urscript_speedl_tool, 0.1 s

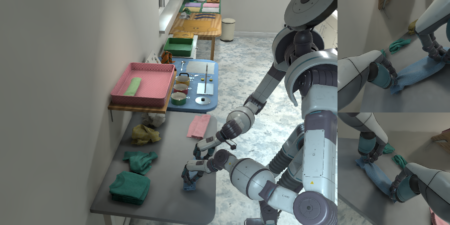R 170 1109 1179, -16 99 3, -99 -16 -1, 0, tips 22 47 154, 30 67 156, 6 65 155. L 101 1107 1030, -21 98 2, 93 21 -29, 0, tips 22 -52 153, 30 -72 154, 5 -65 154. Base. Camera 1892, -1 56 83, 100 1 0

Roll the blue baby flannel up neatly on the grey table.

speedl(in_tool([-0.008, 0.033, -0.052, 0.08, 0.01, -0.04]), a=5) # right
rq_move(255) # right
set_thumb([0.000, 0.000, 0.000]) # right
set_index([0.000, 0.000, 0.000]) # right
set_middle([0.000, 0.000, 0.000]) # right
speedl(in_tool([-0.002, 0.004, -0.051, -0.14, 0.00, 0.04]), a=5) # left
rq_move(255) # left
set_thumb([0.000, 0.000, 0.000]) # left
set_index([0.000, 0.000, 0.000]) # left
set_middle([0.000, 0.000, 0.000]) # left
set_base([0.000, 0.000, 0.00])
